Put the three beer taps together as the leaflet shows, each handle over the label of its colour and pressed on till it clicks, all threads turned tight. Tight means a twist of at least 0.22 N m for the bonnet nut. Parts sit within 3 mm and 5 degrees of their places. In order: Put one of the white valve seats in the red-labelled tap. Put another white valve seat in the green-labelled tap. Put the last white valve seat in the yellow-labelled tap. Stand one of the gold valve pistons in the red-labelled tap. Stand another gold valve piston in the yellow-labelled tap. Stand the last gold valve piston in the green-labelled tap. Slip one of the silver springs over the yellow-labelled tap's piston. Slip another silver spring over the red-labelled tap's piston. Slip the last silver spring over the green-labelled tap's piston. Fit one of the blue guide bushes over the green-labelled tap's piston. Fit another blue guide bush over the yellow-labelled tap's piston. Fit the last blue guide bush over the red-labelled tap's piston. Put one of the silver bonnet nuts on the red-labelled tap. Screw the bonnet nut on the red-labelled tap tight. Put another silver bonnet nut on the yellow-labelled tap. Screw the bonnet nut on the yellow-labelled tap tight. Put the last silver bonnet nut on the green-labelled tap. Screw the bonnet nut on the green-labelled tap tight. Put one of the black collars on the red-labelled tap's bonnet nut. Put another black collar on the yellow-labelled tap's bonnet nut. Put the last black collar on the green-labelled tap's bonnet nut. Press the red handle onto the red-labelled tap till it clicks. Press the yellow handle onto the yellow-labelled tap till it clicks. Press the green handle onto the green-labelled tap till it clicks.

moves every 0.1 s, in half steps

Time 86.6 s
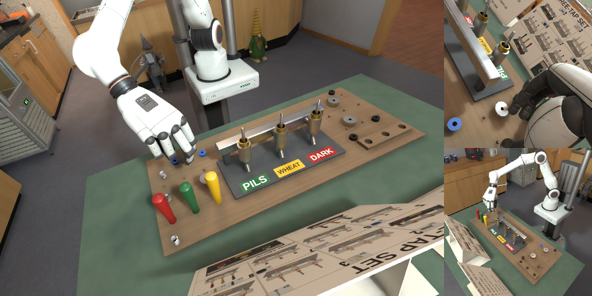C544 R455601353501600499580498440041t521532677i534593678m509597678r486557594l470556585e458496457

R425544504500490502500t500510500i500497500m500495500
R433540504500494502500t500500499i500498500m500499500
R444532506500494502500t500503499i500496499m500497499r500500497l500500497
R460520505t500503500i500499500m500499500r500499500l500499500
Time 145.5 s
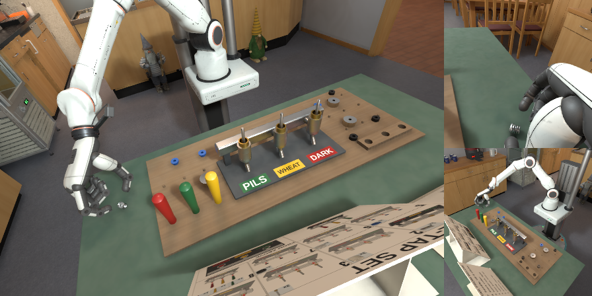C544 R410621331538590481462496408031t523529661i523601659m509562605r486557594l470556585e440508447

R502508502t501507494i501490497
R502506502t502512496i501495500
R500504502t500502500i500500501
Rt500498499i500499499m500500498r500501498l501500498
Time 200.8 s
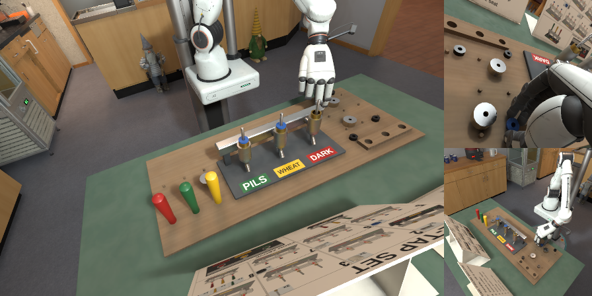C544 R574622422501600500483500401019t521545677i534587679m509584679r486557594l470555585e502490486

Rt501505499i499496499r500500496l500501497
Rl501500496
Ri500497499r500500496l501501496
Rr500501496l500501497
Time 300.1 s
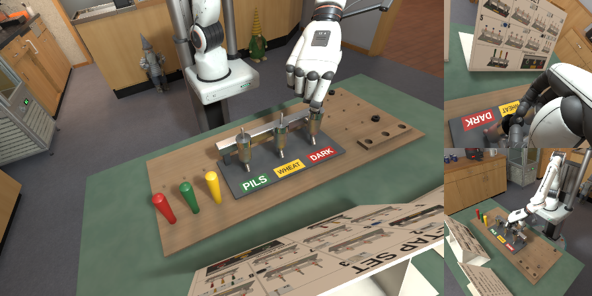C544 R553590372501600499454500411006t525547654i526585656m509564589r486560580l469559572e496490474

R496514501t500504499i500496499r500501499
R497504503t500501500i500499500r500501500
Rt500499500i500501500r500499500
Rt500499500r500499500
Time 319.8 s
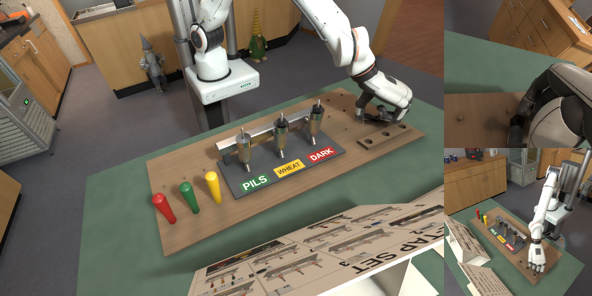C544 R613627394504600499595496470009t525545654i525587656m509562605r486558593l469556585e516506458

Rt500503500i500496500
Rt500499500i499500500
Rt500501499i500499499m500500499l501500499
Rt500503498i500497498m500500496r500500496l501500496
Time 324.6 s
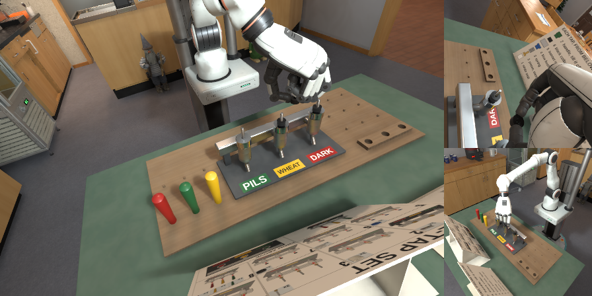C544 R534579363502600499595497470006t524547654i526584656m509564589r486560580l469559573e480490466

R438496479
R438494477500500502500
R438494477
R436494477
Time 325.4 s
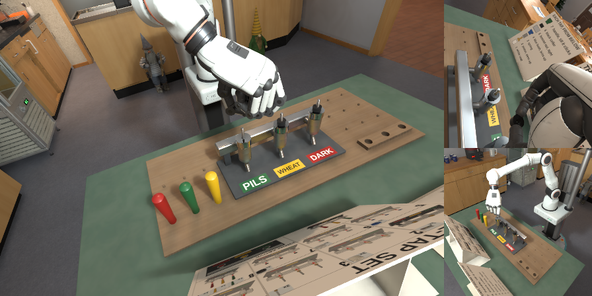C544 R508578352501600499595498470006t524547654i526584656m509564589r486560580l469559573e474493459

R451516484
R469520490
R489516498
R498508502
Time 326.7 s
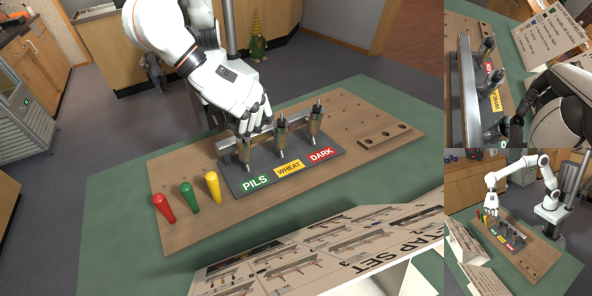C544 R502588350500600500595500470006t524547654i526584656m509564589r486560580l469559573e472496454

R498528502
R498514502t501504499i500496498
R498504502t500501500i500499500
Rt500499500i500501500
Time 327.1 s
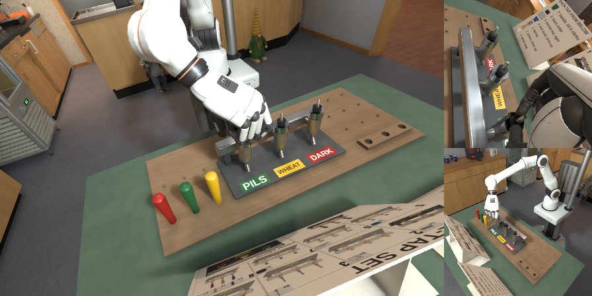C544 R502592350500600500595500470007t525546654i525584656m509564589r486560580l469559573e472496453

Rt500499500
Rt500498500i500502500
Rt500498500i500502500
Rt500496500i500504500
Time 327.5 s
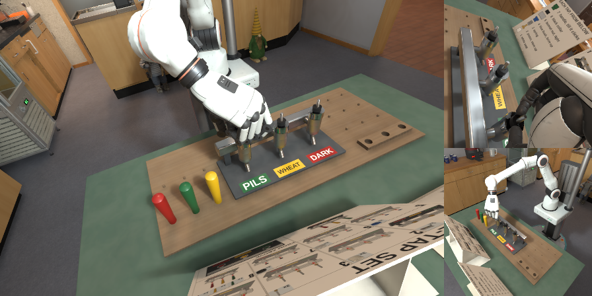C544 R502592350500600500595500470010t524544655i526587656m509564589r486560580l469559573e472496453

Rt500497500
Rt500499500
hold
hold
Rr501500500l499500500
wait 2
R500488502r499500500l501500500
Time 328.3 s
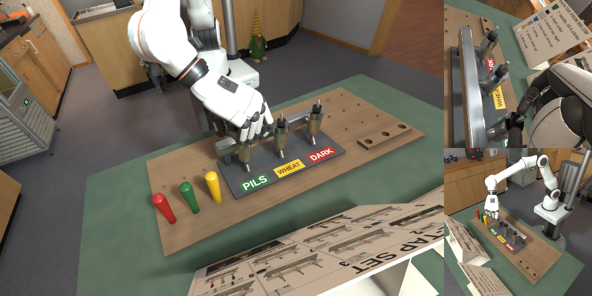C544 R502592350500600500595500470014t524542655i526590656m509564589r487560580l468559573e472496453

R500474502
R500456502i499501500m500499506r499498505l501500502
R498444502m500499508l502496505
R498440502m500500508r501496506l502496506
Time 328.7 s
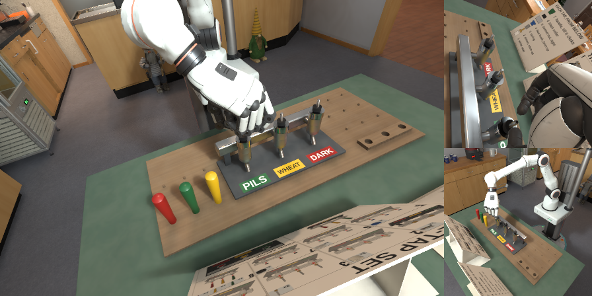C544 R502584350500600499595500470014t524542655i525591656m509563594r486558583l469558575e472495455

R498446502m499500508r500499508l501498507
R500462502m499499507
R500476502m500500503r500501505l500501504
Rm500500503r500500503
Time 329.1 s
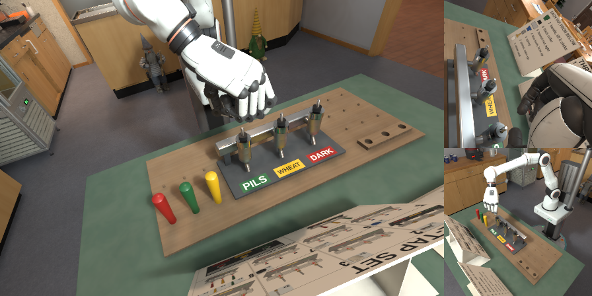C544 R502575350500600500595500470013t524542655i525591656m509562603r486557591l469556582e472494457

R498496502m500500503l501500502
Rm500500502r500500502
Rm500500501l501499501
hold
Rt500496505i499505506m500500506
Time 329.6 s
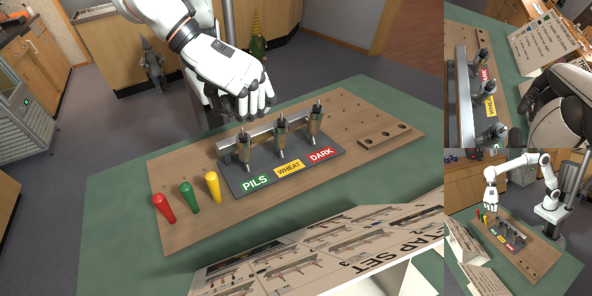C544 R502575350500600500595500470013t524542655i525591656m509562605r486557594l470555584e472494457

Rt500481518i497524519m499502528
Rt500459522i504543521m497531559
Rt501453515i507543513m498574564
Rt498464503i510530502m501573541
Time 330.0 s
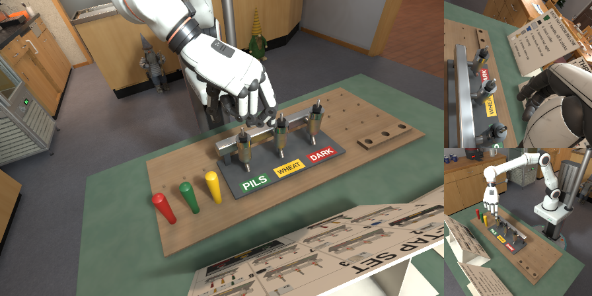C544 R502575350500600500595500470088t524503678i527634679m506592666r486557594l470555584e472494457

Rt497483498i507513498m503549512
Rt497492498i504506498m502524500
hold
hold
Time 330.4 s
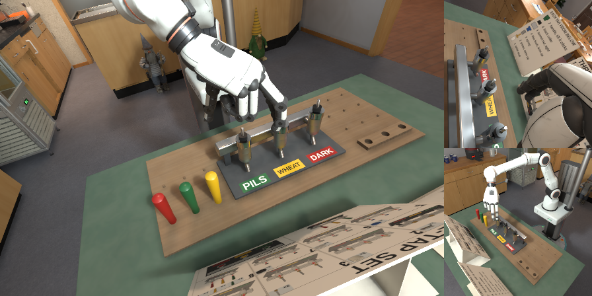C544 R502575350500600500595500470137t521484675i534649677m509648678r486557594l470555584e472494457

hold
hold
R493496497500502500500t500505501i500490501m500494500
R482494492500506500500t500511501i500484501m500489500
R465500481500510498500t500513501i500485501m500488500
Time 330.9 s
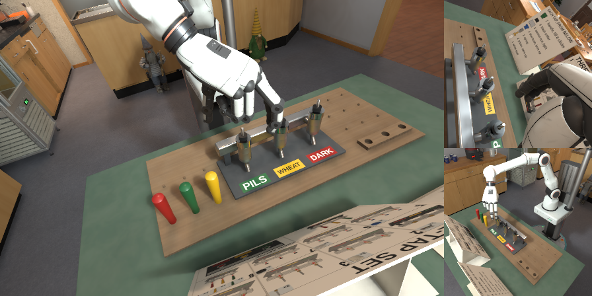C544 R500575348500600500594500467124t522492677i534635678m509640678r486557594l470555584e471495456

R451508472498514498500t500513500i500487500m500488500
R439516462500518500500t500512500i500487500m500488500
R429518456500520500500t500513500i500488500m500488500
R424520453498522500500t500513500i500487500m500488500
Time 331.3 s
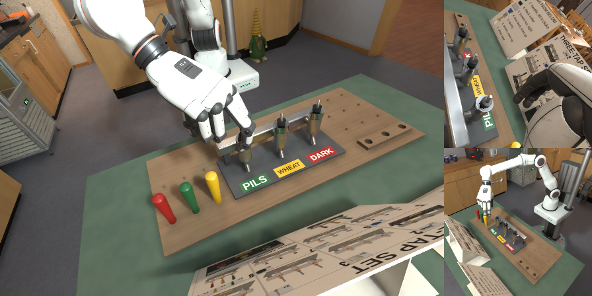C544 R486578339501600500589499455093t522508677i534620678m509625678r486557594l470555584e467498451

R422518453498522500500t500512500i500488500m500488500
R424518453498522500500t500511500i500488500m500488500
R424518453498522502500t500510500i500488500m500488500
R427518454498522502500t500510500i500488500m500488500
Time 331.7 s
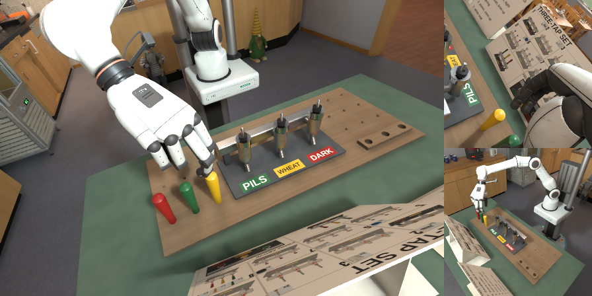C544 R469583328501600501580500440064t522522677i534604678m509610678r486557594l470555584e462503444

R424518453496522501500t500509500i500489500m500488500
R427520454496522501500t500509500i500495500m500488500
R431522458498520500500t500510500i500497500m500495500
R448526468498516502500t500508500m500495500
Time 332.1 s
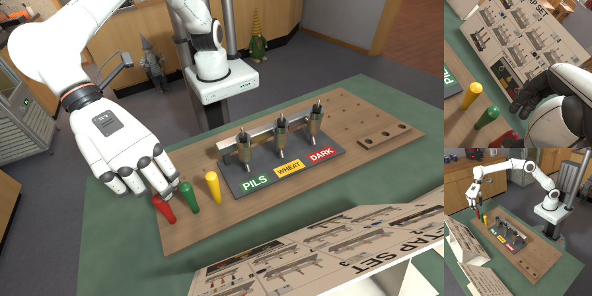C544 R455587319501600500571499430044t522532677i534597678m508598678r486557594l470555584e455511437

R467530479497510503500t500501500i500497500m500498500r500500499
R483524489497506503500t499500500i500499500r499500500
R494514499t500501500
R500504502t500506499i500498499m500498499r500501498l500500499
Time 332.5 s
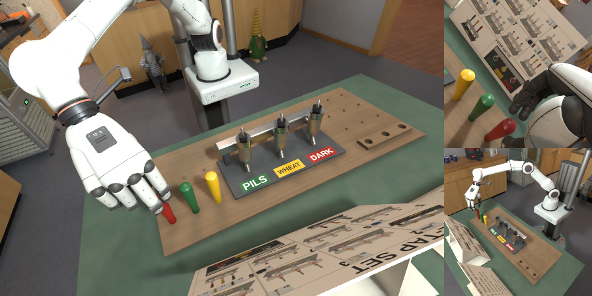C544 R450593316501600500567499426039t521535677i534595678m508596678r485557594l470555584e453514435

R502500502498500500500t500501500i500501500m500499500r501500500l500500501
Rt500501500m501500500
Rr500500501l500500501
Rm500501500
hold
R501496504
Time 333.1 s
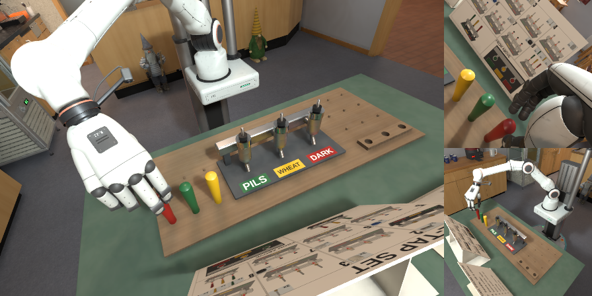C544 R450593316500600499567499426037t521537676i534595678m509596678r486557594l470555585e454513435

R503496503
hold
hold
hold
R500506502
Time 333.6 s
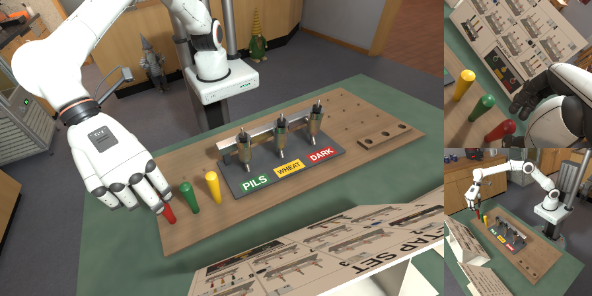C544 R451593316500600499567499426037t521537676i534595678m509596678r486557594l470555585e454513435

R500518502
R501532504
R501536504
R498528502
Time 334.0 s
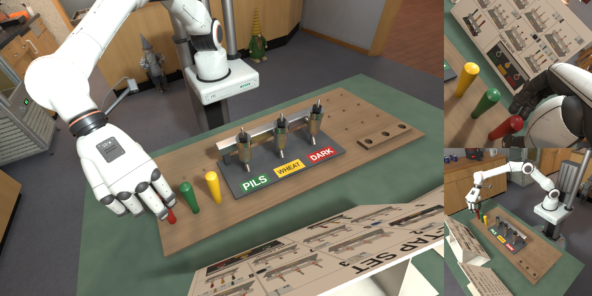C544 R451600316500600499567499426037t521537676i534595678m509596678r486557594l470555585e453514434

R498518502
hold
hold
hold
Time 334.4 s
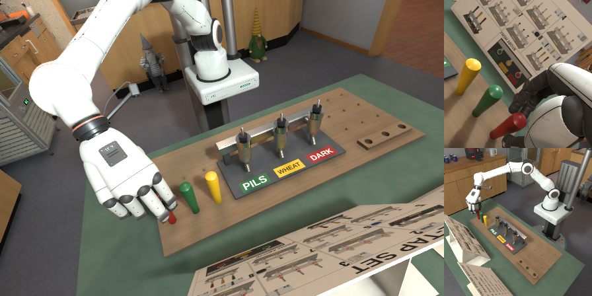C544 R450602316500600499567499426037t521537676i534595678m509596678r486557594l470555585e453515434

Rt500505500i500495500m500495500
hold
Ri500495500
Rt500504500i500495500m500495500
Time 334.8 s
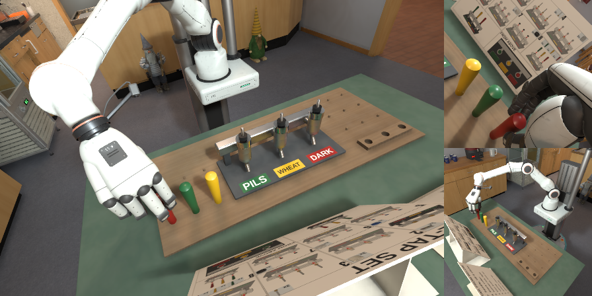C544 R450602316500600499567499426027t522542676i534590678m509591678r486557594l470555585e453515434

Ri500495500
Rt500504500i500495500m500495500
Rt500499500i499500500m500495500
Rm500495500
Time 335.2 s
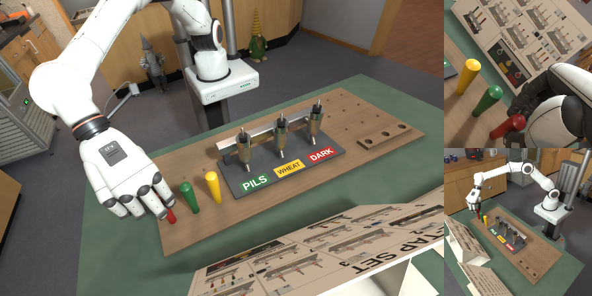C544 R450601316500600499567499426023t521543677i534588679m509586678r486557594l470555585e453515434

Rt501508498i499495499m500498499l501500499
Rt502522494i499489497m500494497r500501496l501501497
Rt502524493i499488496m500494496r500500496l501501496
Rt502524493i498487496m500491496r500500496
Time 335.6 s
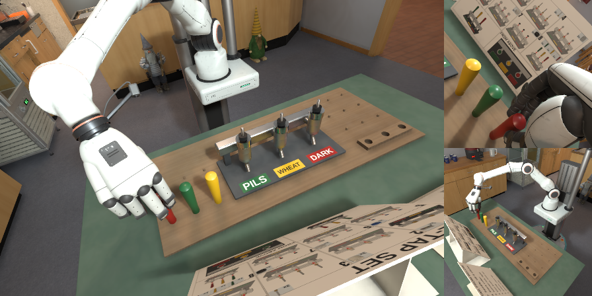C544 R450602316500600499567499426020t521545676i534587678m509586678r486557590l470556582e453515434

R501498504t502524492m499490495r500500496l501501496
Rr500500496
Ri498486495r500500496l501501497
Rt503523493r500501496l500500497
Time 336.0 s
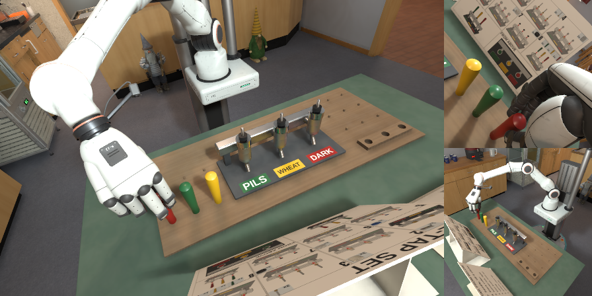C544 R450602316501600499567499426019t521546676i534587678m508585677r486557586l470557578e453515434

hold
R500492502i497487496r499501496l500501497
R500482502
R502462502r499501497l500501497
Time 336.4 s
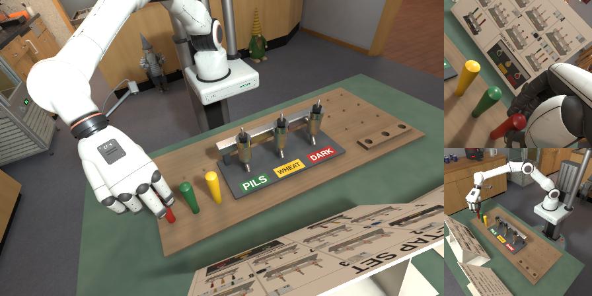C544 R450600316500600499567499426019t521545676i534587678m508585677r486558582l470558575e453514434

R503442503
R505424505t504525492i498485495m500489496r500502498l500501498
R510410508t504529490i497483494m500488495r500502499
R521402512t505532489i497482494m500486494r500502499
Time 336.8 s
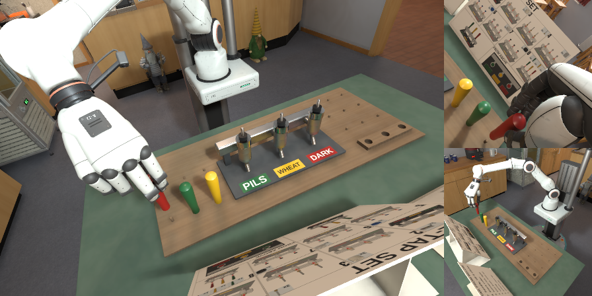C544 R452583317500600499567499426019t521546676i534587678m509585678r486560580l469559572e454511437

R530404518t505533487i496481493m499485493
R544412525
R556424533t505533488
R570440538
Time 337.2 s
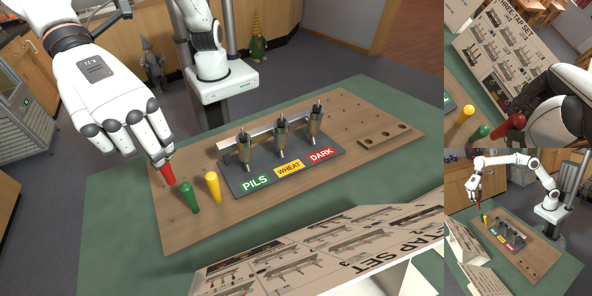C544 R460567321500600499567499426019t521546676i533587678m508585677r486561579l469559572e459504444

R579454544
R584470547
R586480549
R589484550
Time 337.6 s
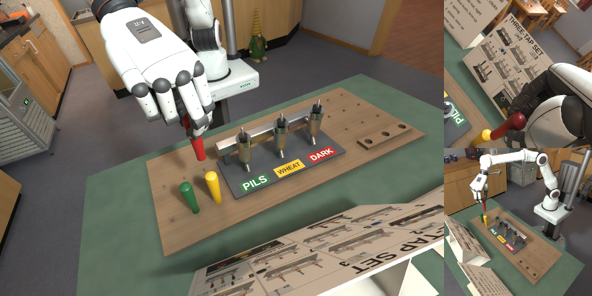C544 R478560331500600499567499426019t521546676i533587678m508585677r486561579l469559572e467495455

R589486550
R586488549
R586488549
R586486549
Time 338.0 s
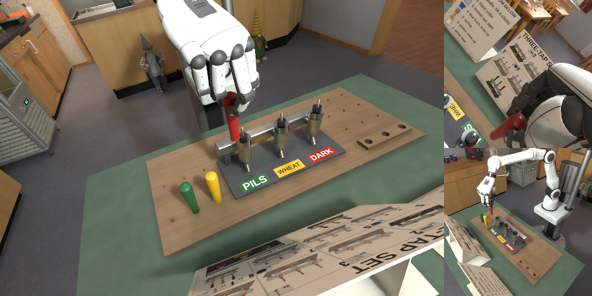C544 R500557343500600499567499426019t521546676i533587678m508585677r486561579l469559572e473490466

R587486551
R587486551
R586486549
R586486549
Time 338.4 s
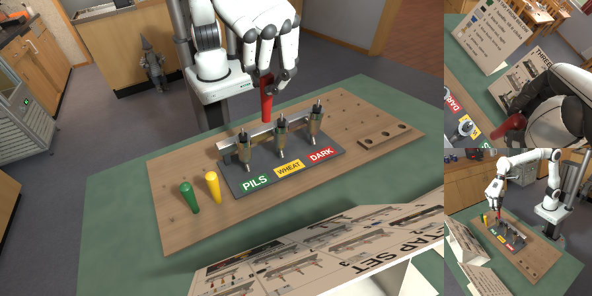C544 R519555353500600499567499426019t521546676i533587678m508585677r486561579l469559572e476487476

R588486548
R586488549
R584488549
R584488549
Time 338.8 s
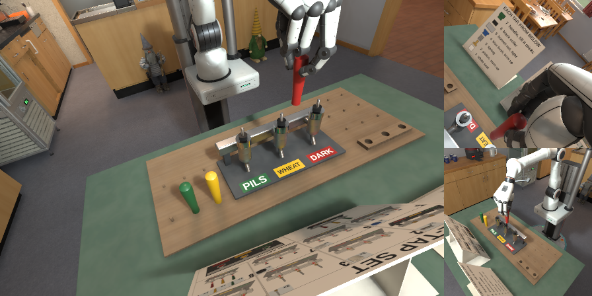C544 R536553363500600499567499426019t521546676i533587678m508585677r486561579l469559572e478486482

R584486547
R570496540
R551508530
R529518518
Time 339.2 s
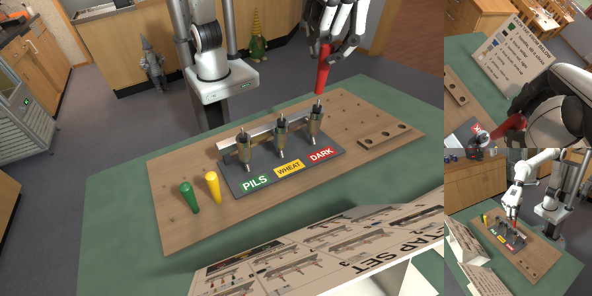C544 R553553372500600499567499426019t521546676i533587678m508585677r486561579l469559572e480485485

R510518508
R500512502
hold
hold
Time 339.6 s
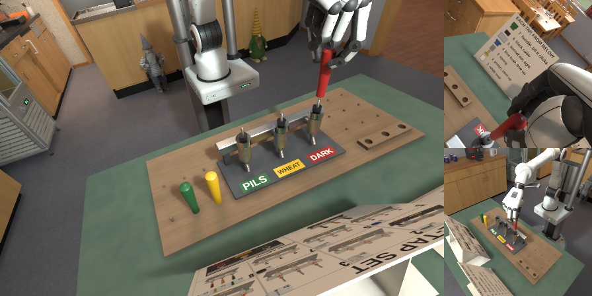C544 R553556372501600500567499426019t521546676i533587678m508585677r486561579l469559572e480485485

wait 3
R496498501
hold
R496498501
hold
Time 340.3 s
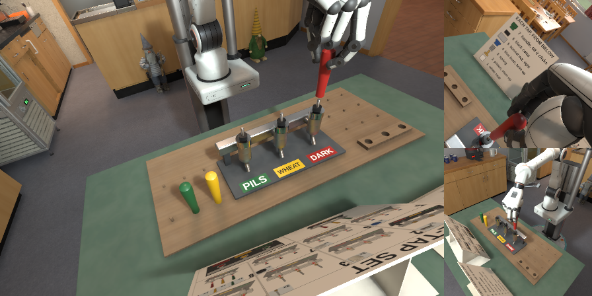C544 R553556372501600499567499426019t521546676i533587678m508585677r486561579l469559572e480485485

hold
hold
R498502502i497479492
R498506502
R498508502
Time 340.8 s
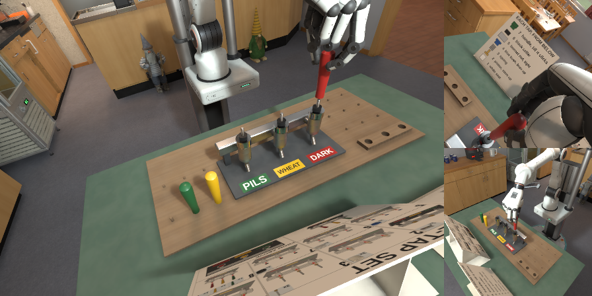C544 R553557372501600499567499426019t521546676i534587678m508585677r486561579l469559572e480485485

R498508502
R498510502
R498510500
R498510500
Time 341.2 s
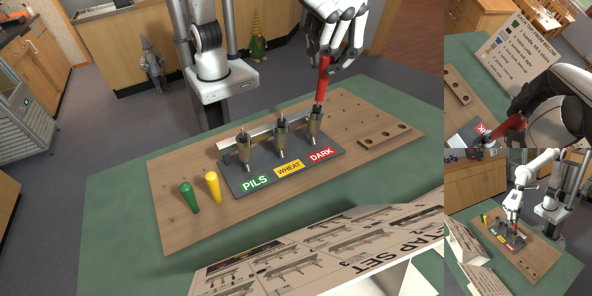C544 R553559372501600499567499426019t521546676i534587678m508585677r486561579l469559572e480485485

R498508500
R498506502
hold
hold
hold
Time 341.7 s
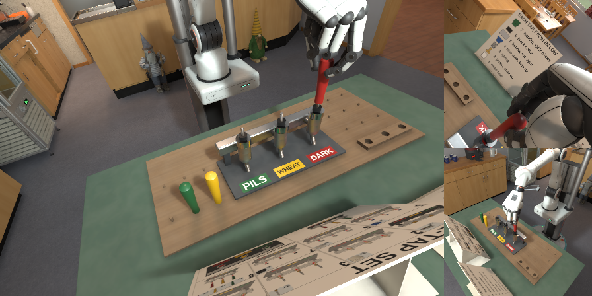C544 R553561372501600499567499426019t521546676i534587678m508585677r486561579l469559572e480485485

R498508500
R498518500
R496524501
R497520503
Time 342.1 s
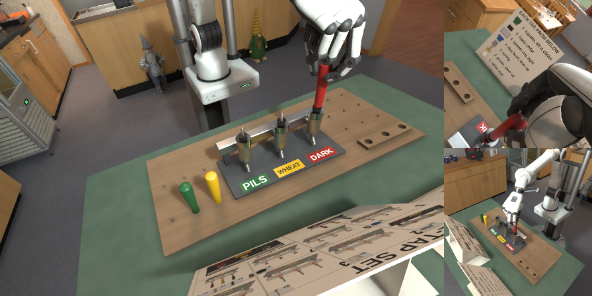C544 R553563372501600499567499426019t521546676i534586678m508585677r486561579l469559572e480485484

R498520502
R498522502
R498522502
Rt504533488i497482494
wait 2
